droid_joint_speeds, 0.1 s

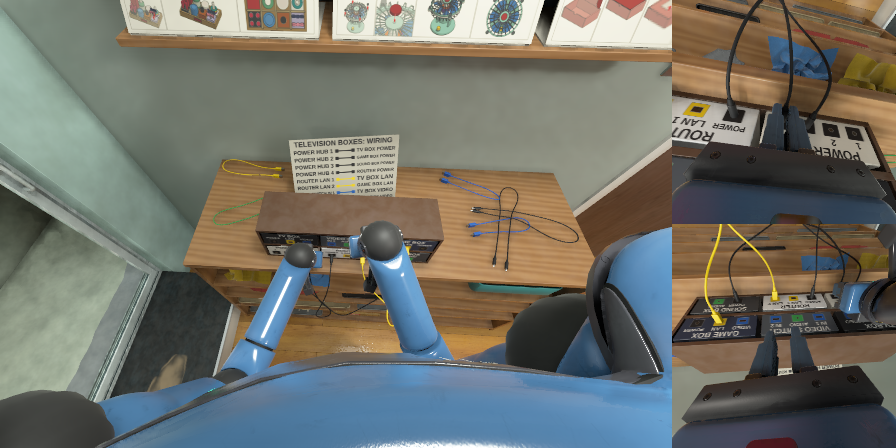R joints -19 -9 138 -9 -107 18, 403 -140 226, 39 -3 -92, 6 100 0, 21. L joints -30 2 92 -7 -72 18, 479 10 40, 37 -9 -92, 23 97 0, 9. Torso joints 742. Base. Camera 97 -12 873, 52 -9 -85, -17 -99 0

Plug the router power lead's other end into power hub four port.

[0.01, 0.01, -0.01, 0.01, 0.00, -0.01, 0.77, 0.01, 0.04, -0.05, 0.01, 0.01, -0.01, 1.00, 0.000, 0.000, 0.000, 0.00]
